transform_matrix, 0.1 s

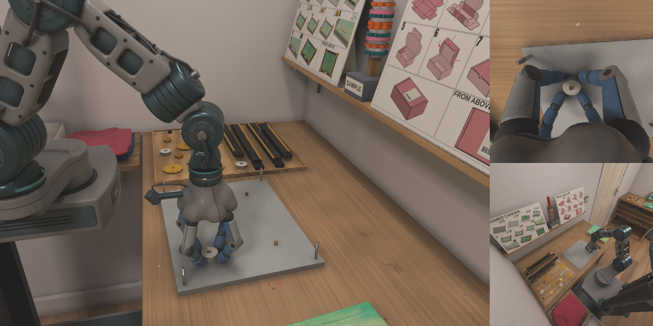R 358 -233 30, 0 0 -100, 72 70 0, 42, tips 0 -31 157, 31 0 158, 0 31 157, -30 0 157. Base. Camera 280 -845 520, 21 87 -44, 97 -24 1
matrix: -0.698 0.716 0.000 0.358 0.716 0.698 0.001 -0.233 0.001 0.001 -1.000 0.030; gripper: 0.042; thumb: 0.000 -0.031 0.157; index: 0.031 0.000 0.158; middle: 0.000 0.031 0.157; ring: -0.030 0.000 0.157
base: 0.000 0.000 0.000

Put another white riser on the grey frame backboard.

matrix: -0.698 0.716 0.001 0.358 0.716 0.698 0.001 -0.233 0.000 0.001 -1.000 0.038; gripper: 0.043; thumb: 0.000 -0.031 0.158; index: 0.032 0.000 0.158; ring: -0.031 0.000 0.157
